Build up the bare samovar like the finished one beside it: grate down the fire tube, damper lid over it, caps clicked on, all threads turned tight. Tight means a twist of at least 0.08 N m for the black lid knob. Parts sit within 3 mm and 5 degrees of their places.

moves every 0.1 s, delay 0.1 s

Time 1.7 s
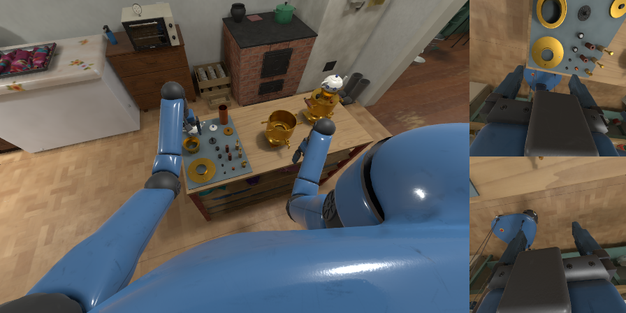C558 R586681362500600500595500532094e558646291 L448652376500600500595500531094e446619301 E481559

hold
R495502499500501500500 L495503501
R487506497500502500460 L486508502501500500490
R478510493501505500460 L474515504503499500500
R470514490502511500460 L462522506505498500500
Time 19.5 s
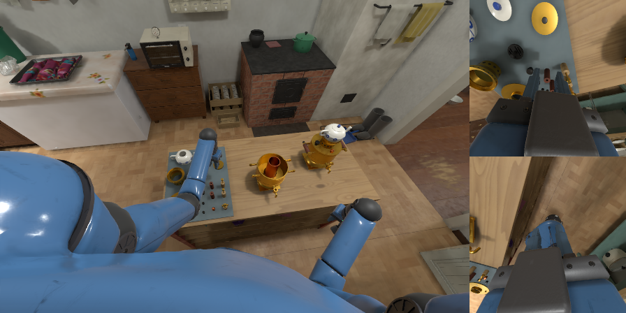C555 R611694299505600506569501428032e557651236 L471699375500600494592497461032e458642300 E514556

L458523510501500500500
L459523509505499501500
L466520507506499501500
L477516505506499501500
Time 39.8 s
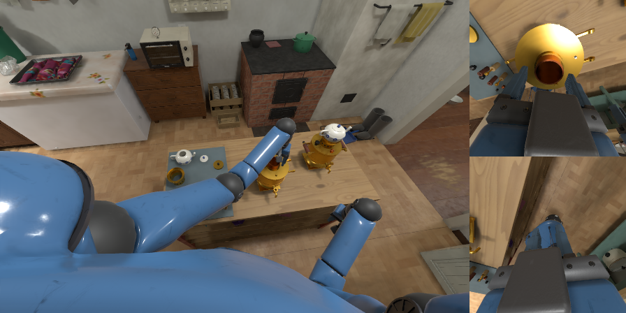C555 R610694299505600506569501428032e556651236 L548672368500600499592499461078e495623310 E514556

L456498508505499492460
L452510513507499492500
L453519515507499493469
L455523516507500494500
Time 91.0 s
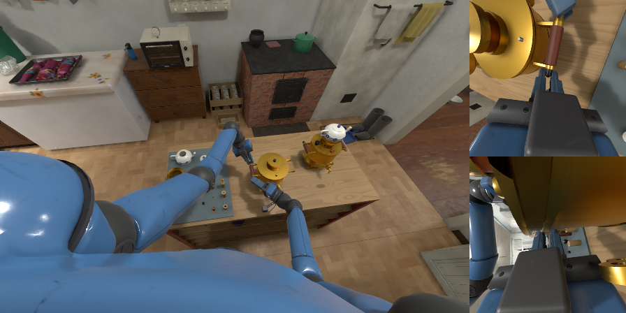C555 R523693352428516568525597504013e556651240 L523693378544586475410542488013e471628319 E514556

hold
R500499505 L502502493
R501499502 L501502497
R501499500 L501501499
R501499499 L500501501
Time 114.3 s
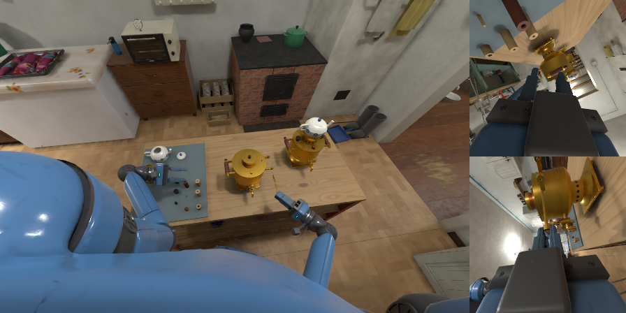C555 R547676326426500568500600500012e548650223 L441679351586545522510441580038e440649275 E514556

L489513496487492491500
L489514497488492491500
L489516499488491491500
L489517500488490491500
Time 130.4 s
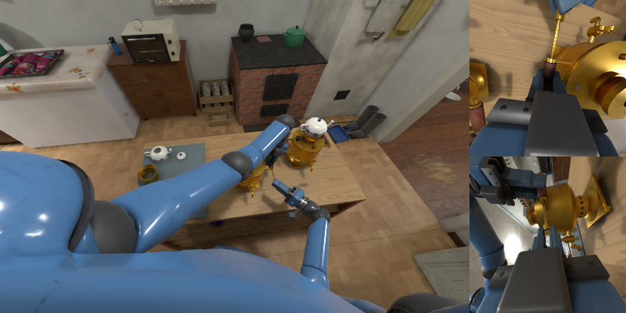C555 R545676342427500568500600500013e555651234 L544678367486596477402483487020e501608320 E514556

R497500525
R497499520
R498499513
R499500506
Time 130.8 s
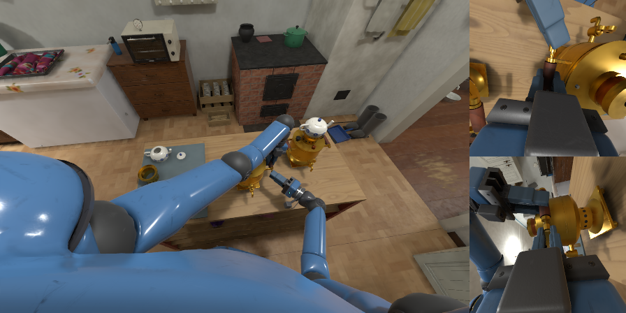C555 R544676352427500568500600500013e558650242 L544679367486596477402483487020e501608320 E514556

hold
hold
hold
hold
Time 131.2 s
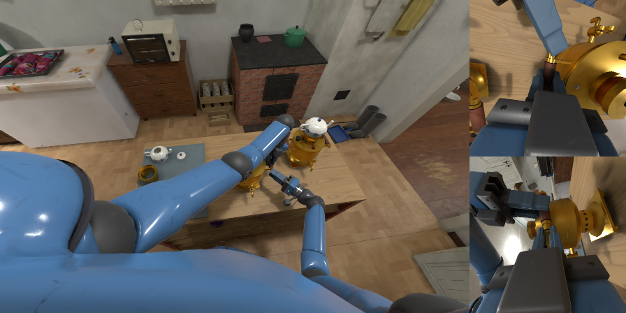C555 R544676354427500568500600500013e559650244 L544679367486596477402483487020e501608320 E514556

hold
R501500500
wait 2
L500500500500501500510
L500500500500501500507
hold
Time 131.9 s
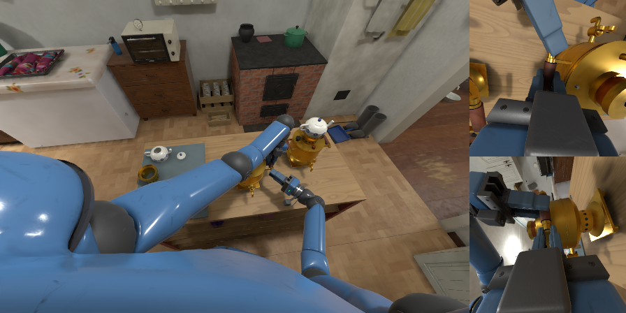C555 R544676354427500568500600500013e559650244 L544679367486596477402483487020e501608320 E514556

hold
hold
hold
L501493501
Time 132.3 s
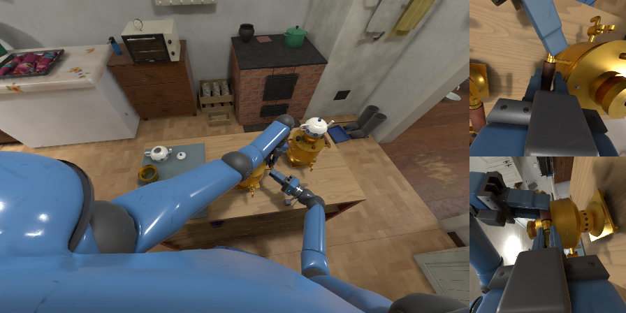C555 R544676354427500568500600500013e559650244 L544679367486596477402483488027e501608320 E514556

L503480504
L506471506
L508468505502499500500
L510471502506498499500
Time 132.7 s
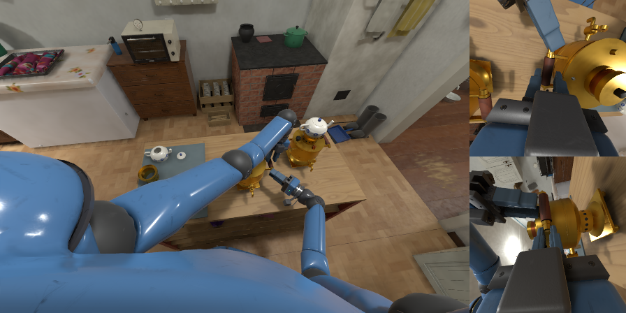C555 R544676354427500568500600500013e559650244 L545671368486596477402483487027e502606321 E514556

L511477500511498497500
L508484497514497495500
L502490495516494495500
L496495492516493495500
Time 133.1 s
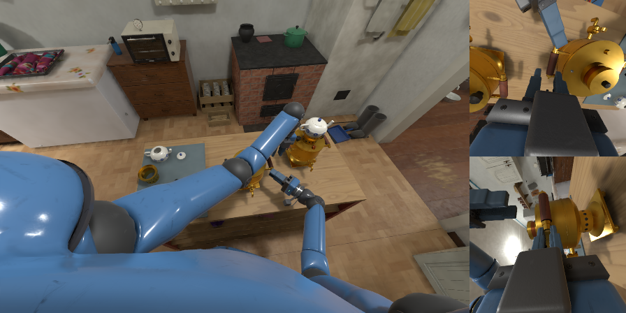C555 R544676354427500568500600500013e559650244 L549661369490599489402488483027e501614315 E514556

L490498487515493495500
L483500483514491496500
L476502479514489497500
L470504476513488498500
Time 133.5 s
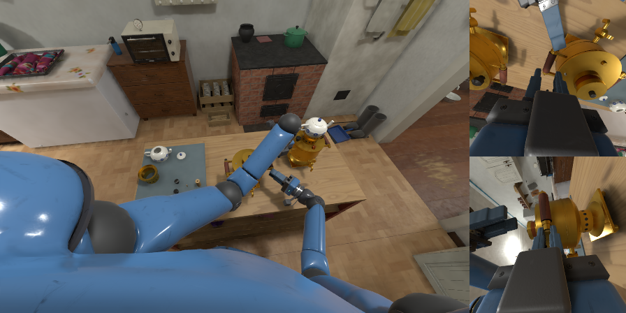C555 R544676354427500568500600500013e559650244 L545659363499599515405503469027e493630303 E514556

L464505473512488499500
L460507472510487500500
L458508473509486501500
L457509474508486502500
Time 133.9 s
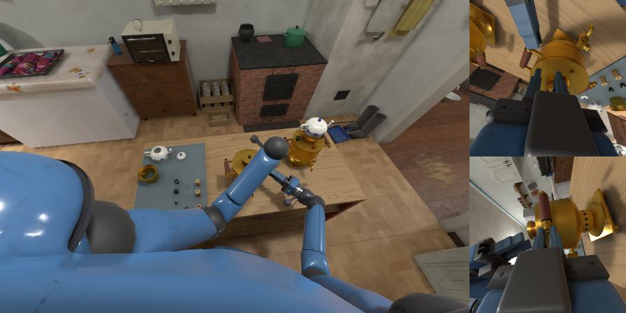C555 R544676354427500568500600500013e559650244 L532660353498595531411512456027e479643286 E514556

L455511474507486503500
L454512476506486504500
L453512477506486505500
L452513480507486506500
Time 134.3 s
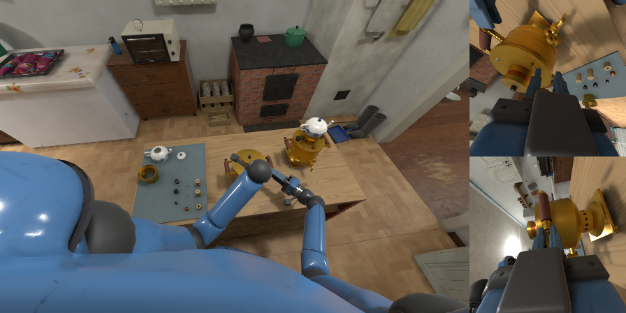C555 R544676354427500568500600500013e559650244 L510665341486590541424517438027e463649272 E514556

L452515482507487508500
L452517485508487509500
L452518488509488510500
L452520490509489511500
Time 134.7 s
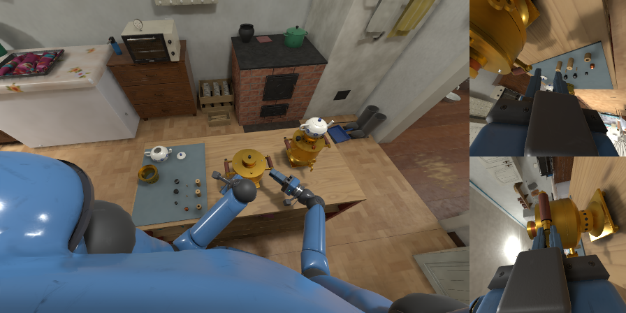C555 R544676354427500568500600500013e559650244 L488671333468582547436518425027e448651259 E514556

L453522492510491512500
L454524494509493513500
L455526495508495514500
L457526496507496514500
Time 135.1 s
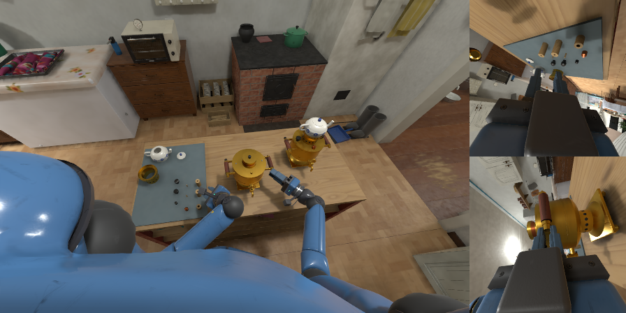C555 R544676354427500568500600500013e559650244 L469680330450570551443518420027e436649249 E514556

L457527496507498515500
L458528495505501515500
L460529495503503514500
L461529495502504513500
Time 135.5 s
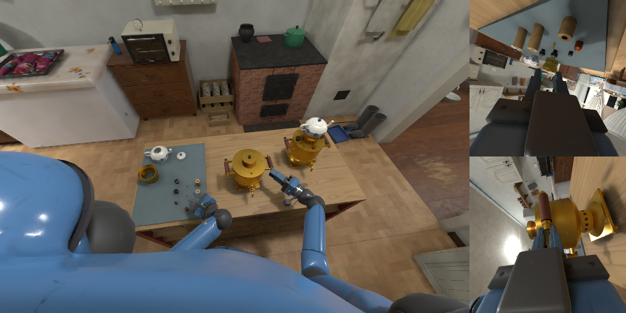C555 R544676354427500568500600500013e559650244 L448693328433549556442514419027e430646242 E514556

L462529494500506513500
L468525495499507510500
L477518498499505506500
L487509501499503503500
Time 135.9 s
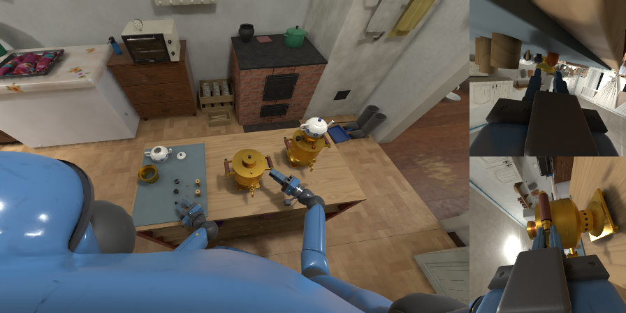C555 R544676354427500568500600500013e559650244 L431706325430535562434503425027e430644234 E514556

L495503501
L499501500
hold
hold
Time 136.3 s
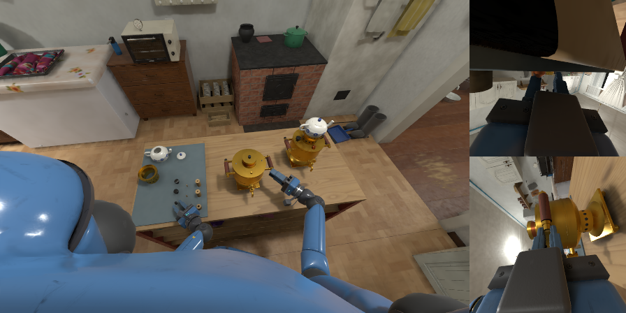C555 R544676354427500568500600500013e559650244 L427709326431534564432501426027e432644232 E514556

hold
L495503505499500501500
L490506510
L489506510
L491504509500501500473
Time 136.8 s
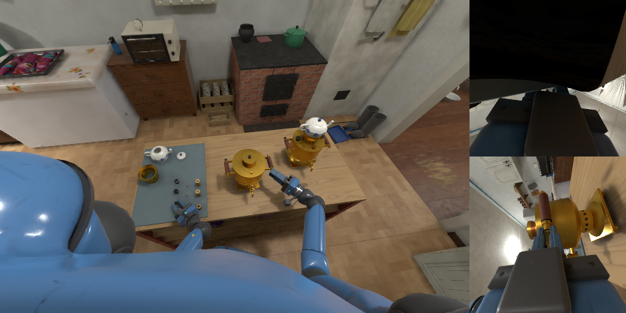C555 R544676354427500568500600500013e559650244 L425710328431534564432499426027e436644232 E514556

L494502506
hold
L500500500
L500500500
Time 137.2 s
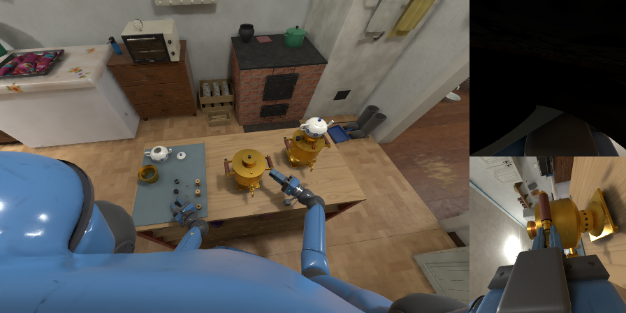C555 R544676354427500568500600500013e559650244 L422711331431534564432499427020e440645232 E514556

hold
hold
hold
L501490501
L504481504498499499500
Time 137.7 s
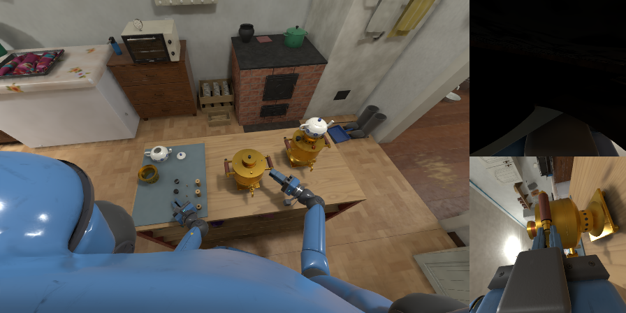C555 R544676354427500568500600500013e559650244 L422711331431534564432499427013e440645232 E514556

L515477513494499495500
L528477523490499490500
L534478529489499486500
L535478530491500484500
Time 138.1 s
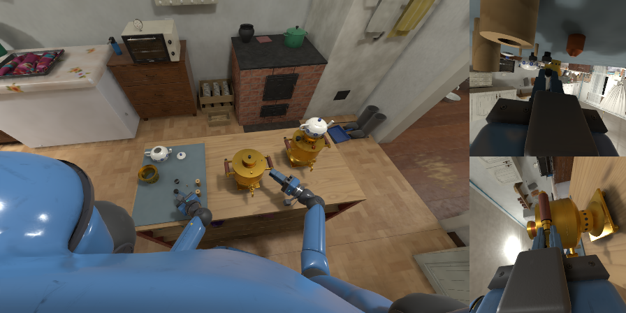C555 R544676355427500568500600500013e559650244 L431701338435548559433499426013e439645233 E514556

L535479530493502483500
L536480531494503483500
L537481532495505483500
L538482533495507484500
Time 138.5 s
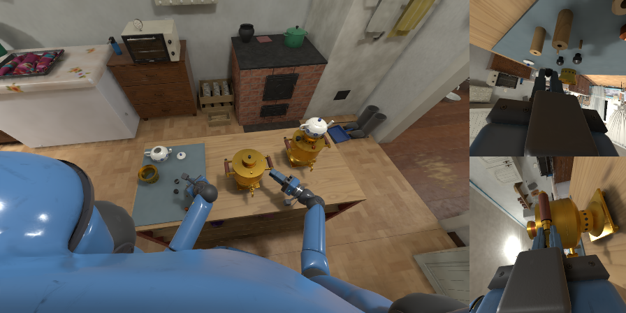C555 R544676354427500568500600500013e559650244 L447692351452569554431508428013e444649244 E514556

L539484534495508484500
L540487534494509485500
L541489533494511486500
L542490533494512487500
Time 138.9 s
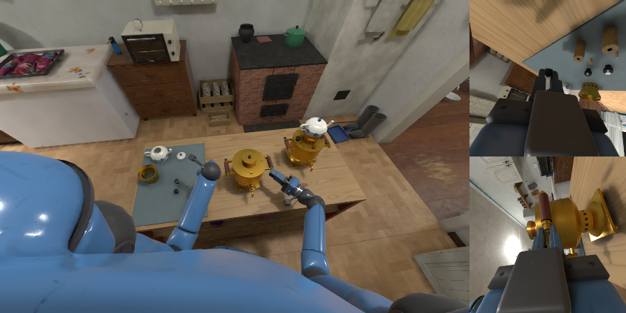C555 R544676354427500568500600500013e559650244 L464685366476582552425519436013e450651259 E514556

L542491532494512488500
L541492531493513489500
L541494529492513490500
L541495527492513490500
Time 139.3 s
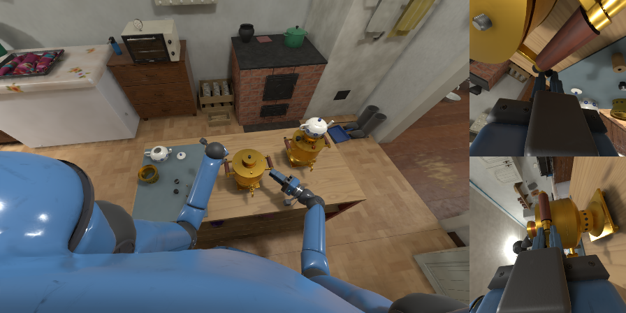C555 R544676354427500568500600500013e559650244 L483682380501589545418527449013e457649278 E514556

L540495525491513490500
L539496523491513491500
L539497520490513492500
L538497516489513492500
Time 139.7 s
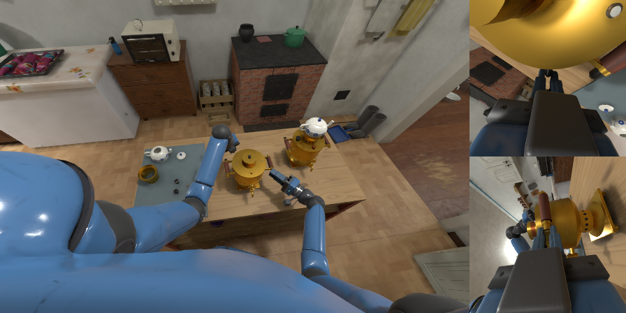C555 R544676354427500568500600500013e559650244 L501680391521593530413532462013e463643296 E514556

L537497512489512492500
L536497508489512492500
L535497503488512493500
L535497498487511493500
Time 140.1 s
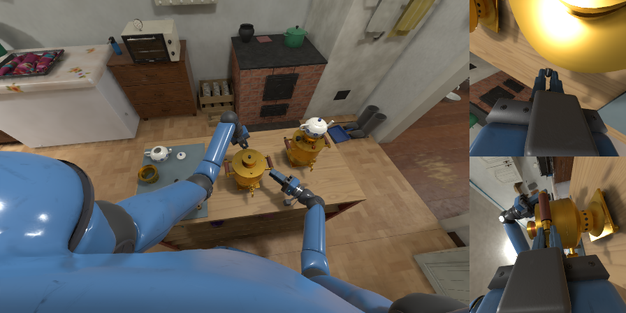C555 R544676354427500568500600500013e559650244 L517679396536593508411537473013e469632314 E514556

L535498493487511493500
L536499487488511493500
L536500482490512492500
L535501478492512492500
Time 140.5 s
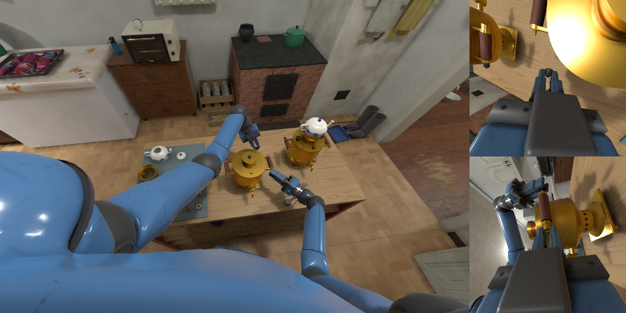C555 R544676354427500568500600500013e559650244 L533678391545588484411542481013e476619326 E514556

L527501481495509493500
L518500487498506495500
L509500493499503497500
L504500497
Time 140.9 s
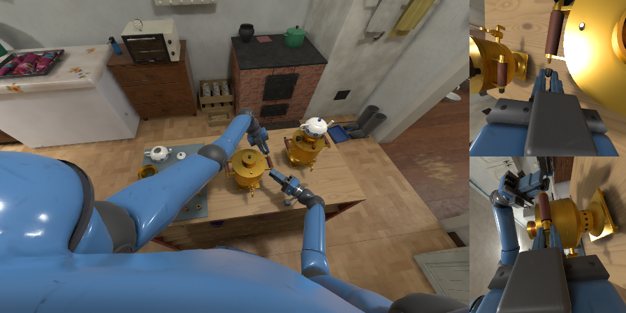C555 R544676354427500568500600500013e559650244 L543679384550582472413549489013e482612330 E514556

hold
hold
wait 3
L499498498500501499500
L499497496
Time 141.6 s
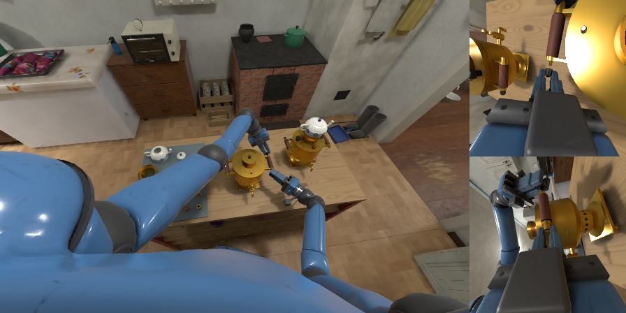C555 R544676354427500568500600500013e559650244 L544679384550582472414549489013e482611330 E514556

L500498495
L501499494
L501500493
L501501493
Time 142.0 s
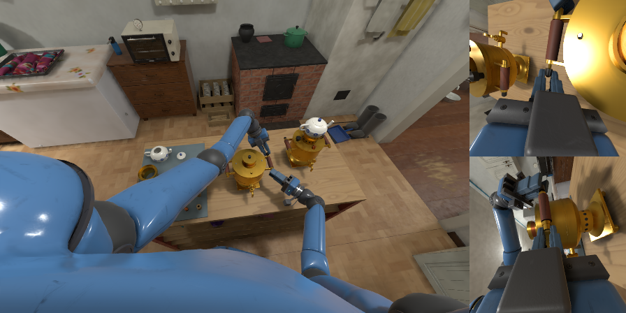C555 R544676354427500568500600500013e559650244 L544678382551581472414550490013e481615327 E514556

hold
hold
hold
hold
L501500499
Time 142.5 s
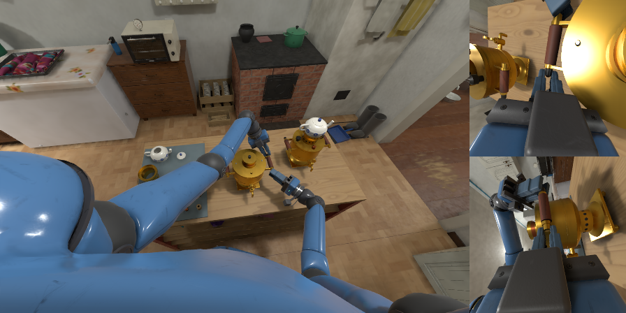C555 R544676354427500568500600500013e559650244 L544678380551581472414550490013e481617326 E514556

hold
hold
R501500500500500500510 L501500499500500500510
hold
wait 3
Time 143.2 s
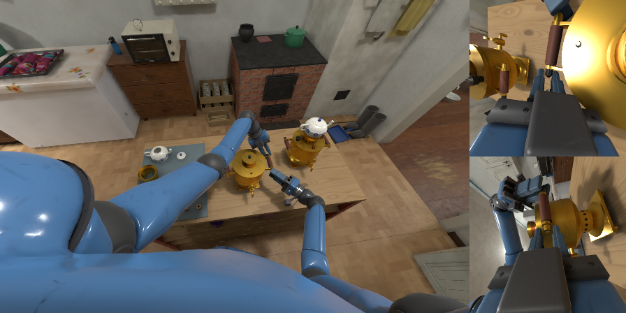C555 R544676354427500568500600500023e559650244 L544678380551581472414550490023e481618325 E514556

hold
R503499496 L496495501
R510499490 L491487504
R511499488501503501500 L491485507502499500500
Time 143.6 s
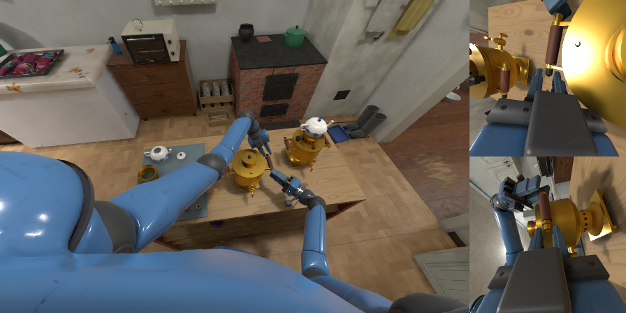C555 R545676353427500568500600500023e559650244 L543677380551581472414550490023e480618325 E514556

R506498492503509501500 L496491509506496499500
R502498496503513501500 L500498509510495499500
R500500498501515500500 L500501509513495500500
R499501499500516500500 L501503507512495502500
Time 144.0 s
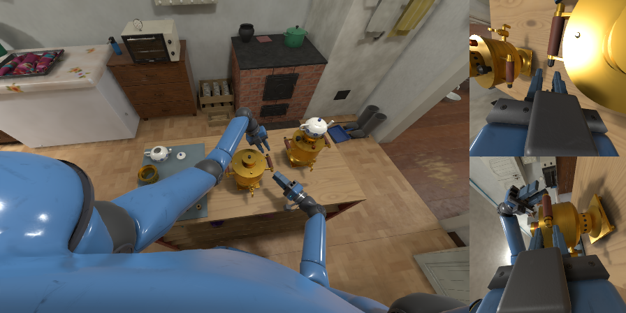C555 R548676350437497578499600503023e556651236 L541674385553583484415552491023e478622322 E514556

R499500501499517500500 L503507503508494504500
R499500503499517500500 L505511501505494503500
R499499504499516501500 L506512500505495501500
R498500503499513501500 L504509500504497500500
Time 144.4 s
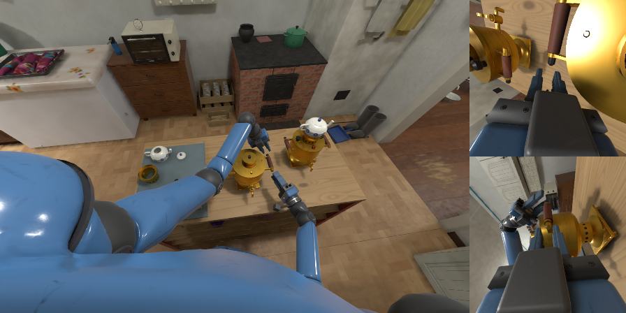C555 R547676351459498591500600502023e553650226 L543677386550587498414550490023e478627316 E514556

R498501502498510500500
R498501501498506499500
hold
hold
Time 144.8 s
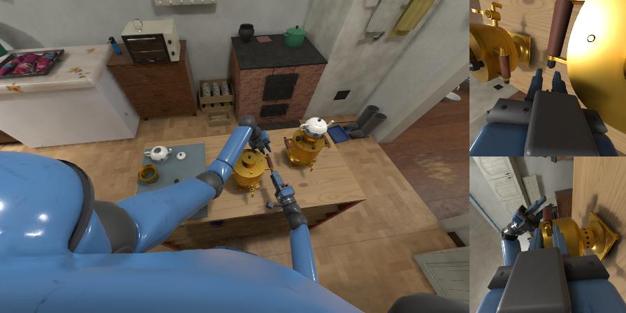C555 R547676352471501596500600499023e554650221 L544679386550586501414550490023e478629314 E514556

hold
R500499500500500500478 L500500499500500500477
hold
hold
hold
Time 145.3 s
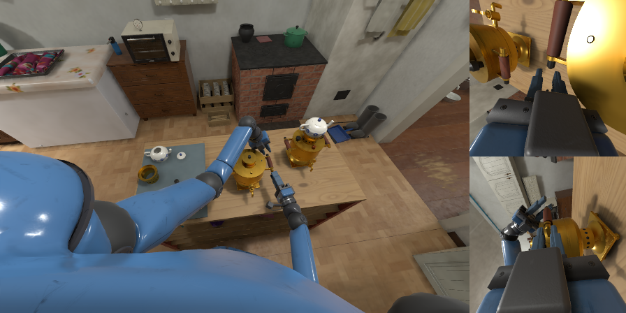C555 R547676352471501596500600499007e553650221 L544679386550587501414550489023e478629314 E514556

hold
hold
hold
hold
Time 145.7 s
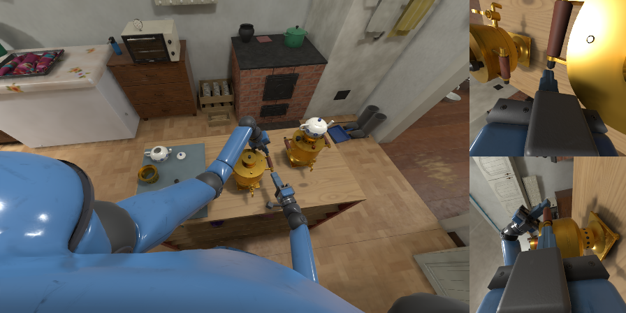C555 R547676352471501596500600499000e553650221 L544679386550587501414550489000e478629314 E514556

R500500501 L500500499
R499500504 L501500496
R499500505 L501500494
R499500505 L501500494
R500500505 L501500495
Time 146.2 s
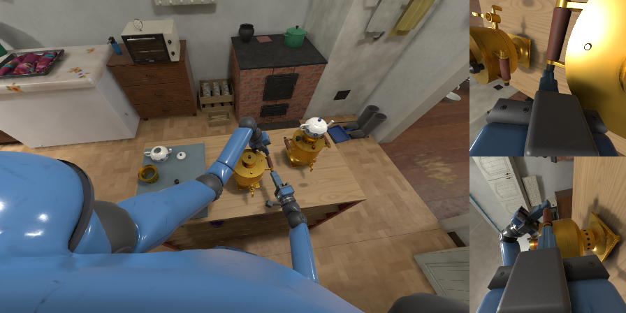C555 R546676354471501596500600499000e554650222 L544679384550587501414550489000e478630313 E514556

R500499504 L500499496
R500499505 L500500494
R499499507 L501501491
R499499510 L502501489
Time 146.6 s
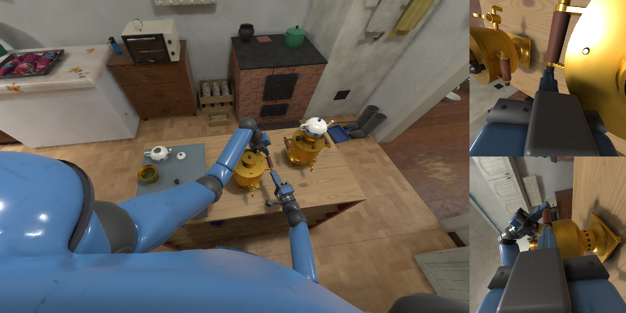C555 R546676354471501596500600499000e554650223 L544678384550586503414550489000e477631311 E514556

R498499512 L502502487
R498499514 L503502485
R498499516 L503502483
R498499517 L503502482
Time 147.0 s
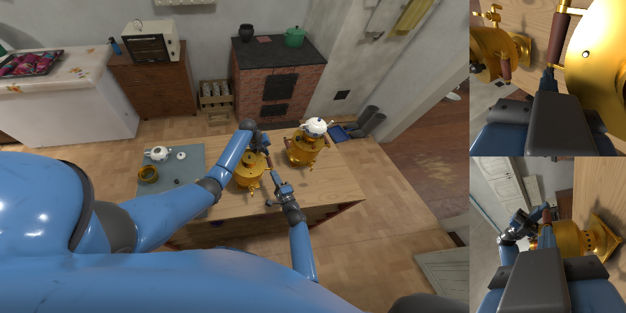C555 R546676355471500596500600500000e554650224 L544678384550586505414550489000e477632310 E514556

hold
hold
R500499501 L502502496
R504498488 L500500510495503499500
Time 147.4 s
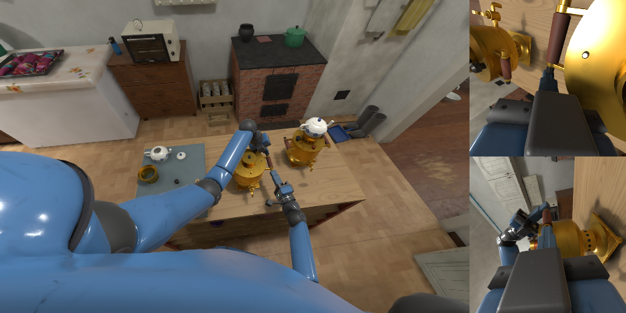C555 R546676354471500596500600500000e554650223 L544678383550586506414550490000e476633309 E514556

R512496486501500496500 L497487522500500498500
R522492489502499492532 L496473522505497497500
R527492493501497487500 L493462520508493497500
R528495495500495484500 L488454519510490496534
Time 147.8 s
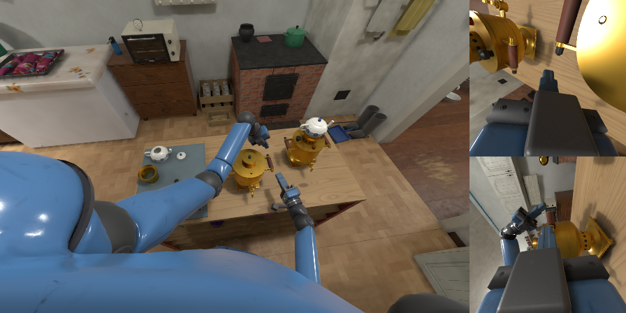C555 R553674350470501595509600502000e552649220 L543671391552585509416553489000e477629314 E514556

R525501495497494484500 L480453513509488496500
R521507494493494485500 L473456507508486496500
R519512492490494486500 L467465500506483497500
R518514490489494487500 L463474493503482497500
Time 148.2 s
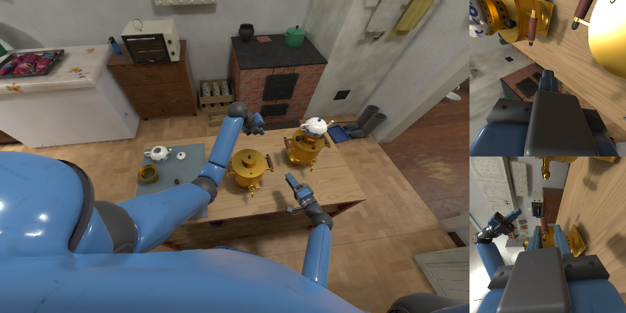C555 R564675347463516591532595497032e550650223 L533651396553579531422560481005e473633311 E514556

R518517489488495487500 L461485487500482498500
R518519488487496488500 L460495484498482499500
R518519486486497489500 L461505481496482499500
R519518485485497490500 L462512478494482499500
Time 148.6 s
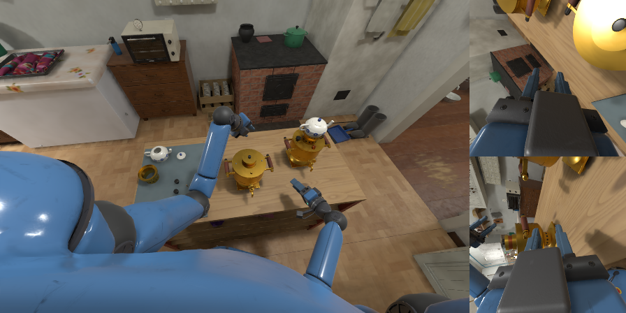C555 R572683342461540583550585483032e550650227 L516645391545577544432562460034e466640302 E514556

R519518483484498490500 L462518476492483500500
R519518482484499491500 L463522475491484501500
R520516481484499491500 L465526474490484502500
R521514480484500491500 L467529473490484502500
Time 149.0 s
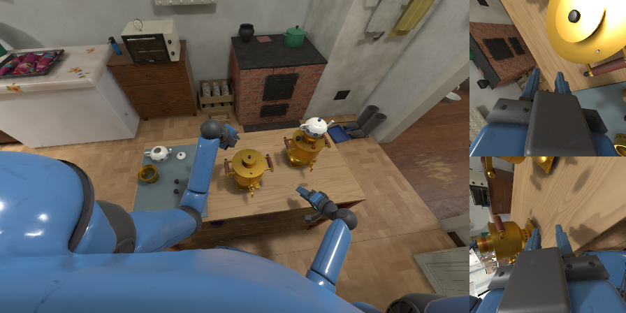C555 R579690335466561572560573468032e551650229 L501652381535582545444557440034e460646290 E514556

R521513479484500492500 L468532471489485503500
R521511479484501492500 L469533469488486503500
R521509478483502491500 L470534468488486504500
R521507477483502491500 L471536467487487504500
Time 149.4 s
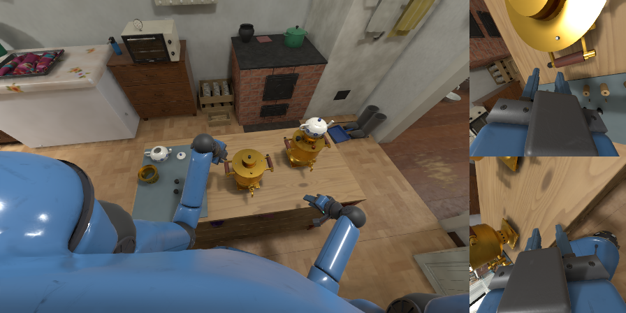C555 R590697325476582552569552450032e553651232 L485668367520591536460542418034e455649278 E514556

R521504476484503492500 L473535465487488504500
R520502476484503492500 L474535464487489505500
R520499475484503491500 L475534462487490505500
R520496475485504491500 L476533461487491504500
